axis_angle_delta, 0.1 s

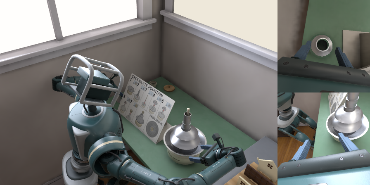R 453 -268 245, -35 75 -56, 90 43 2, 85. L 297 569 72, 57 11 -82, 19 -98 1, 73. Base. Camera -40 -912 1167, 25 77 -59, 94 -33 -3

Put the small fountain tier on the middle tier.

right position: 0.0 0.0 0.0; rotation: -0.38 0.86 0.34 0.1
left position: 0.9 0.3 -2.0; rotation: 0.93 -0.35 0.07 0.1
base: 0.0 0.0 0.0
